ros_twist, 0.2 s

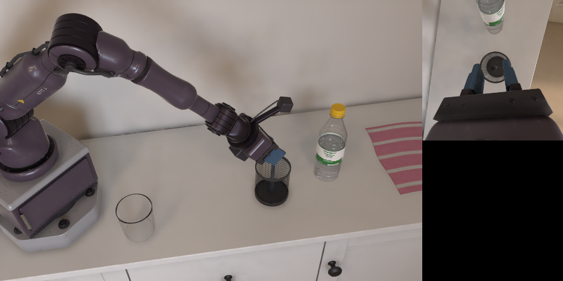R 398 338 956, 27 57 -77, 91 -42 0, 38. Camera 740 -250 1646, -47 54 -70, 79 61 -5

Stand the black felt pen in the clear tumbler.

twist: {linear: {x: 0.021, y: 0.040, z: -0.071}, angular: {x: 0.00, y: 0.00, z: 0.00}}
gripper: {position: 0.038}
